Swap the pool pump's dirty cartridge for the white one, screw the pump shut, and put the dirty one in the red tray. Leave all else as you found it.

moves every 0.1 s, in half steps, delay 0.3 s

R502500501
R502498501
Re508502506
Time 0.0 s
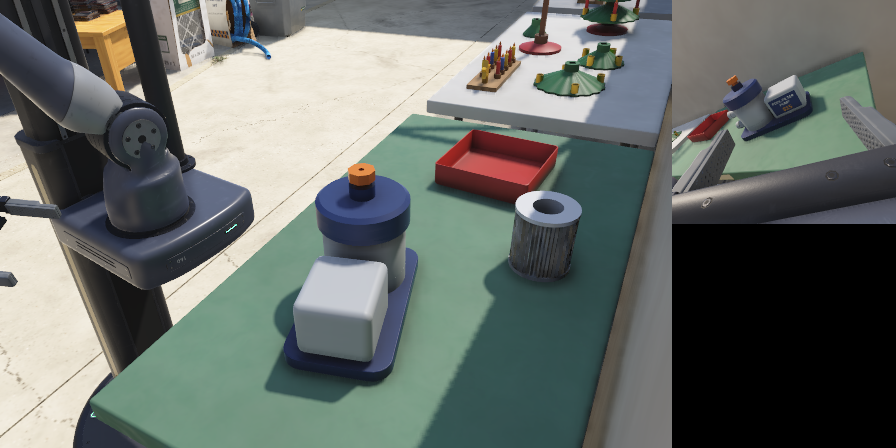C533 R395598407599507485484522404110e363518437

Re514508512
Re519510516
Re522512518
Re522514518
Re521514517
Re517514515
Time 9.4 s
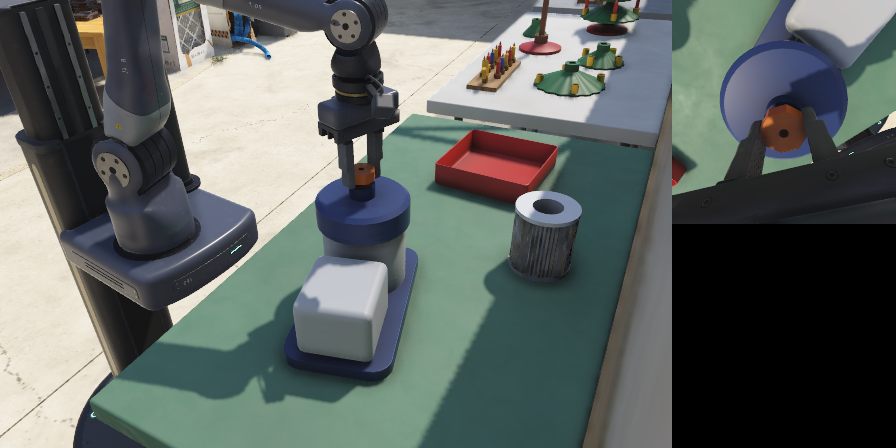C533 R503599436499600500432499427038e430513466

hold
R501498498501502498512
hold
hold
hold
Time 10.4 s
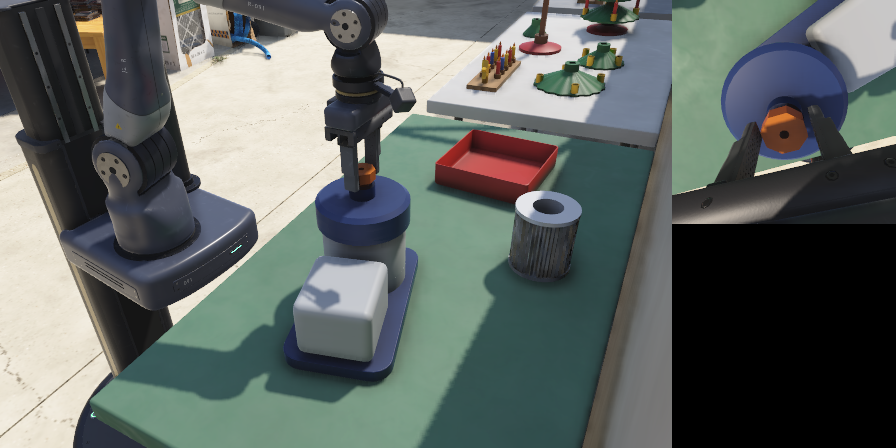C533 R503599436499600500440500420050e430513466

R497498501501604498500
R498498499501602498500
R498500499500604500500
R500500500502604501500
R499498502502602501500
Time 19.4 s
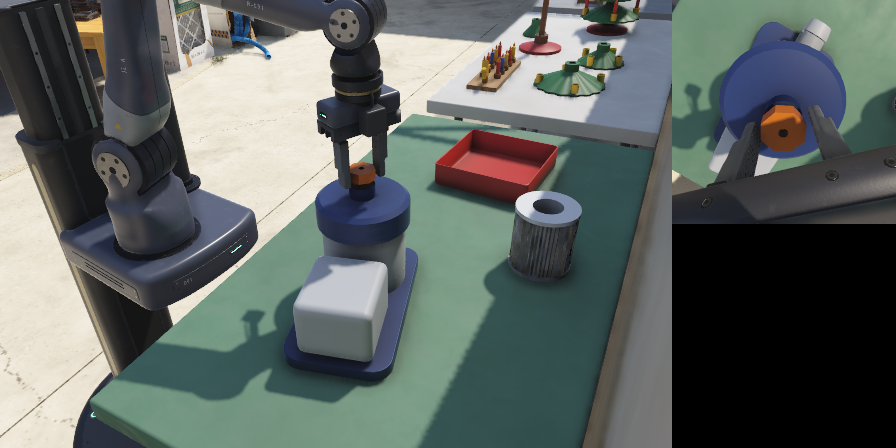C533 R503599436500600500595500532050e430513466

R497500501502602501500
R498498499501602498500
R498498499500604500500
R498498499500604500500
R500500500500596500500
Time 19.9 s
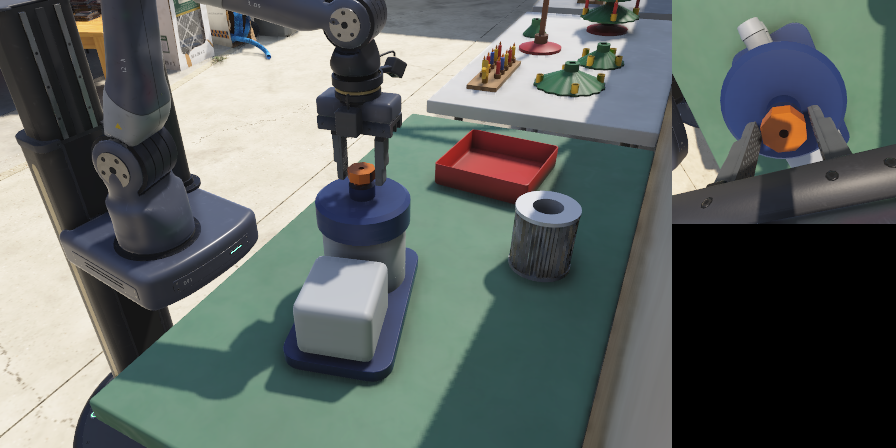C533 R503599436500600500579500439050e430513466

R500500500501558498500
R498500499501522498500
R498498499500504500500
R497498501500500500460
R497500501500498500460
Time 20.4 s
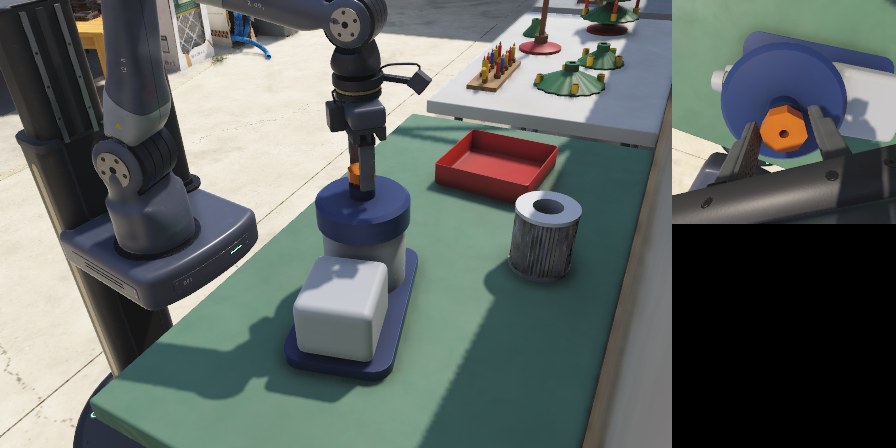C533 R503599436500600500516500401050e430513466

R498500499500498500460
hold
hold
hold
R498498499500500500460
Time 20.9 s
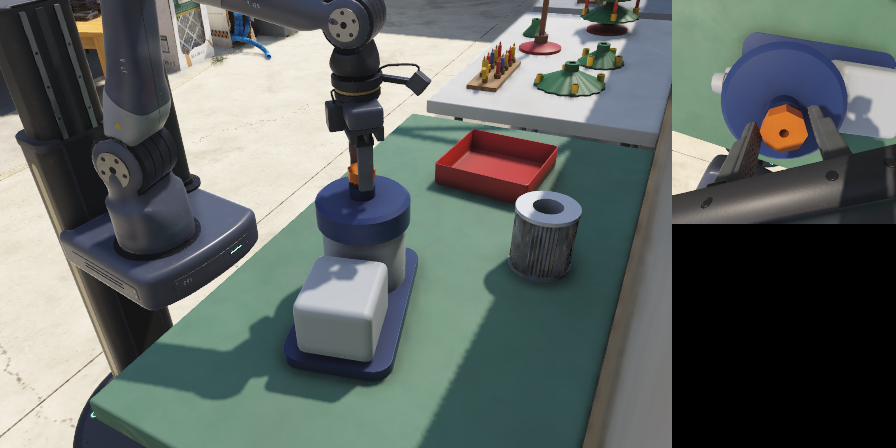C533 R503599436500600500516500401050e430513466

R498498499500500500490
R498498499500494500490
R498498499500454500490
R498498499500412500500
R498498499500394500500
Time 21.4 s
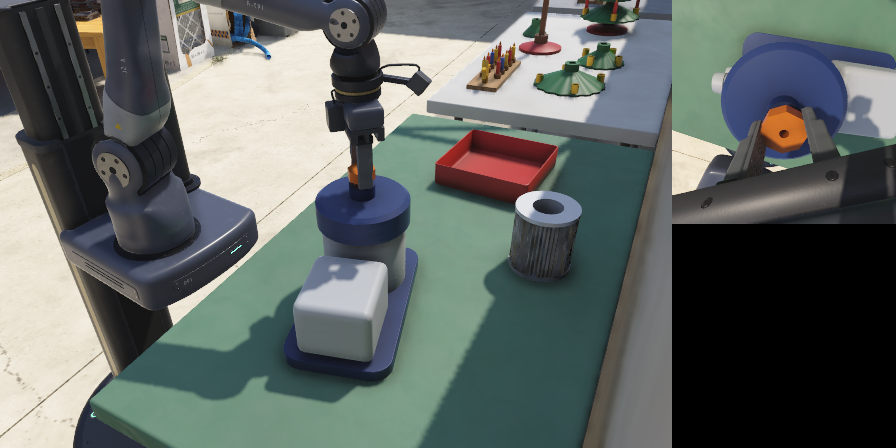C533 R503599436500600500516500401038e430513466

R498498499498392499500
R498498499498390499500
R498498499498390499500
R499498497498390499500
R499498497498390499500
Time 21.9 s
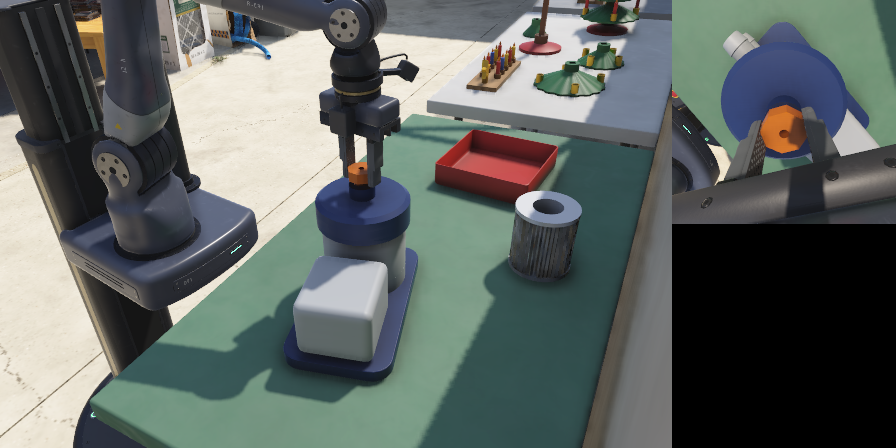C533 R503599436500600500585500448038e430513466

R499498497498388499500
R499498497498390499500
R501498498499390497500
R501498498499390497500
R501498498499388497500
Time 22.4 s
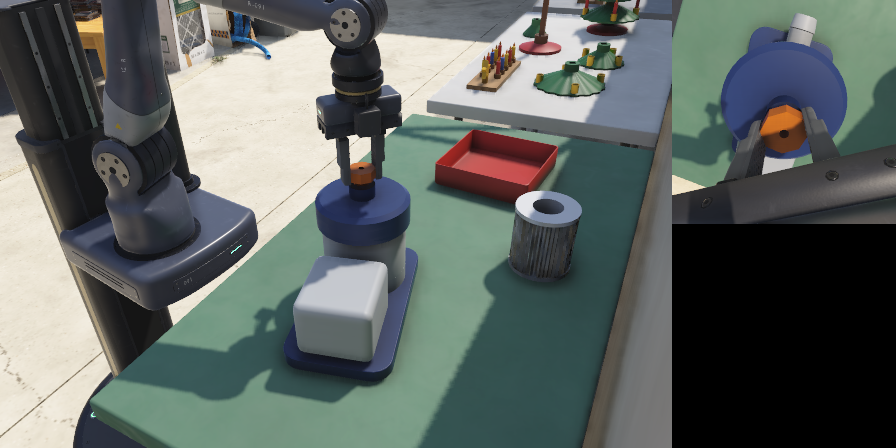C533 R503599436499600500588501548038e430513466

R501498498499388497500
R501498498499390497500
R501498498499392497500
R500498500499388497500
R500498500501390498500
